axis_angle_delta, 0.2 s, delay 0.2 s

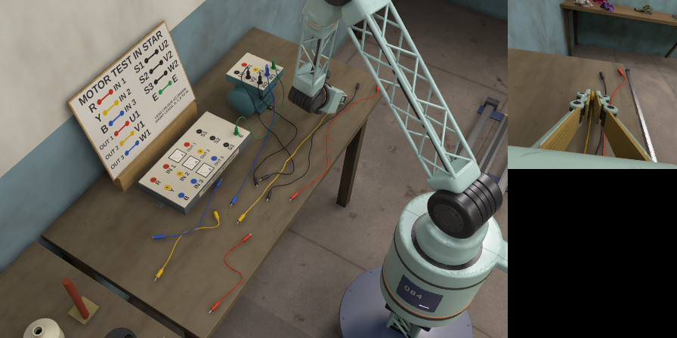R -372 -552 827, -77 0 -64, 0 100 0, 10. Base. Camera 1029 17 2281, -51 -35 -78, -55 83 -1

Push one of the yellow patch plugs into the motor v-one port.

position: 0.0 0.0 0.6; rotation: -0.24 -0.93 0.28 0.2; gripper: 0.0
